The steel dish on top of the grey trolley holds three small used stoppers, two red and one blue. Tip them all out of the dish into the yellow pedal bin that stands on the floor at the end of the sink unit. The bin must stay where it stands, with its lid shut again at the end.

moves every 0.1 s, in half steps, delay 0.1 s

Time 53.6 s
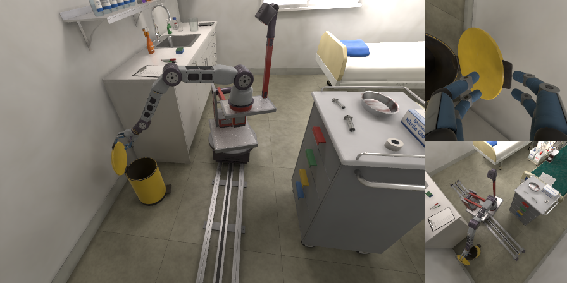C541 R321716513420559492441419494058t519463647i518537646m482537647r482463647e431606532

R443504494
R439508496
R446508497
R463516495
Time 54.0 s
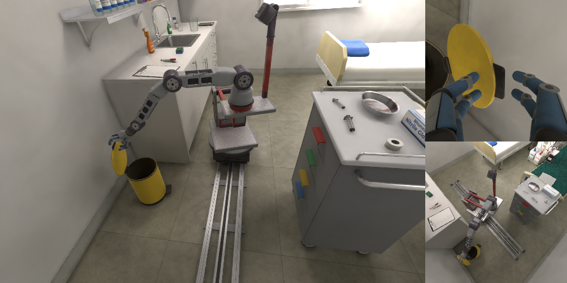C541 R310717512420559492441419494058t519463647i518537646m482537647r482463647e430616532

R480526496
R500532497
R520534501500502503500
R549526504
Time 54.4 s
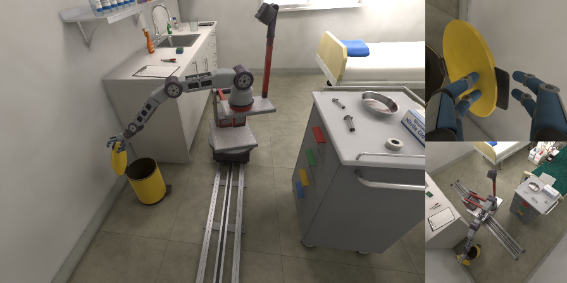C541 R307722511420559492441419494058t519463647i518537646m482537647r482463647e429626532

R575516507499500504500
R595510510499500504500
R608518511499500504500
R609526512501500506500
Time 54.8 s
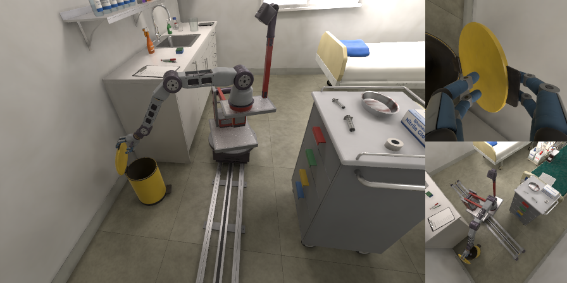C541 R323726513418557492444418495058t519463647i518537647m482537647r482463647e430617531

R609536512499500507500
R604550512500500510500
R599562511500500510500
R588576510498500512500
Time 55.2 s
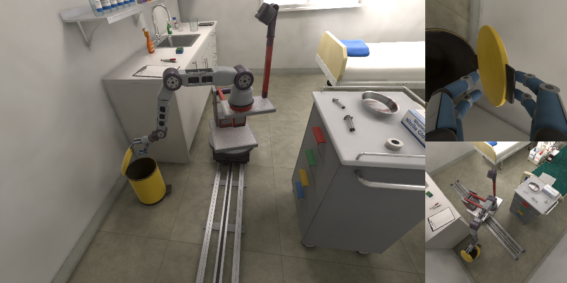C541 R347736516414551492449414495058t519463647i518537647m482537647r482463647e431615529

R576584508499500514500
R565594509499500514500
R553592507500500513500
R540586505498502512500
